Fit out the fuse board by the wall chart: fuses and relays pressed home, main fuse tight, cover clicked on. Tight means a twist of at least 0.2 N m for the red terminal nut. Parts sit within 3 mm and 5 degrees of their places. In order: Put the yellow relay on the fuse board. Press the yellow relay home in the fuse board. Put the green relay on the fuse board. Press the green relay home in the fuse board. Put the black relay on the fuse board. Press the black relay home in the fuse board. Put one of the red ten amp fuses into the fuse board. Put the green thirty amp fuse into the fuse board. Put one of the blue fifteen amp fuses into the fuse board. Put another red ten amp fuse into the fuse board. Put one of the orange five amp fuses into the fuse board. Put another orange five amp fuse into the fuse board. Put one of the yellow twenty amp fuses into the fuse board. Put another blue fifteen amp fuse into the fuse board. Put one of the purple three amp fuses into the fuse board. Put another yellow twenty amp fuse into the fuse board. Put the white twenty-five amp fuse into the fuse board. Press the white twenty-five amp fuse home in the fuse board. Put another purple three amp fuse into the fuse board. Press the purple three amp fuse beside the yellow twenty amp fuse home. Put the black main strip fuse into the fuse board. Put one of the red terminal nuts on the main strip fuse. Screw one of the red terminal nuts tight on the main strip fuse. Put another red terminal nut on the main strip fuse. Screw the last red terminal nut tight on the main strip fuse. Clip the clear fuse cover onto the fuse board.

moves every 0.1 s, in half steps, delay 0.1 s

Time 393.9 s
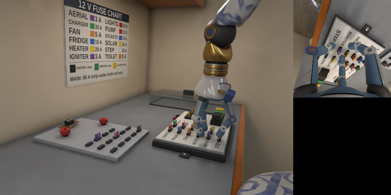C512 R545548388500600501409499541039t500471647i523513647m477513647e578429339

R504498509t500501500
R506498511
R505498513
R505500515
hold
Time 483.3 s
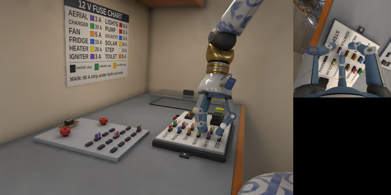C512 R546548389488595473410501544037t500474647i523513647m477514646e577433352

hold
hold
hold
hold
Rt500493502
hold
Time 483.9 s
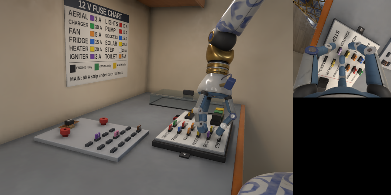C512 R546548389488595473410501544038t500473646i523513647m477514646e577433352

hold
Rt500493503
hold
hold
hold
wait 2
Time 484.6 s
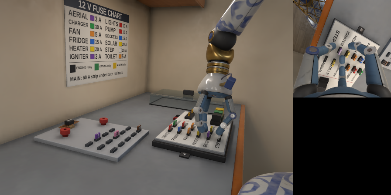C512 R546548389488595472410501544038t500474647i523513647m477514646e577433352

Rt500492502
hold
hold
hold
hold
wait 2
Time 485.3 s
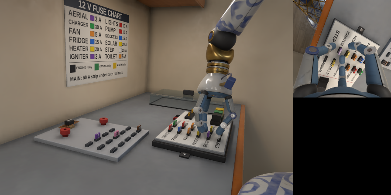C512 R546548389488595472410501544038t500473646i523513647m477514646e577433352

hold
hold
Rt500493502
hold
hold
hold
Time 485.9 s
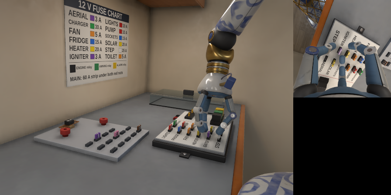C512 R546548389488595472410501544038t500474646i523513647m477514646e577433352

hold
hold
hold
hold
hold
hold
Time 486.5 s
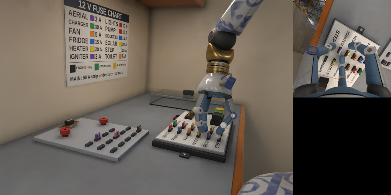C512 R546548389488595472410501544038t500474646i523513647m477514646e577433352

hold
hold
hold
hold
hold
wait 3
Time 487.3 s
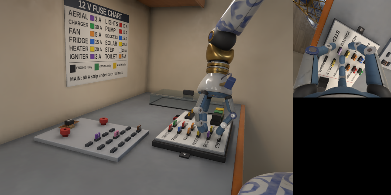C512 R546548389488595472410501544038t500474646i523513647m477514646e577433352

hold
hold
hold
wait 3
Rt500494503
hold
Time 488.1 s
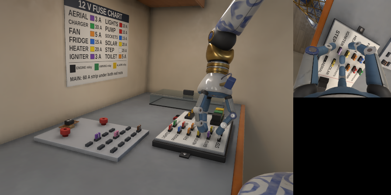C512 R546548389488595472410501544038t500474646i523513647m477514646e577433352

hold
Rt500493502
hold
hold
hold
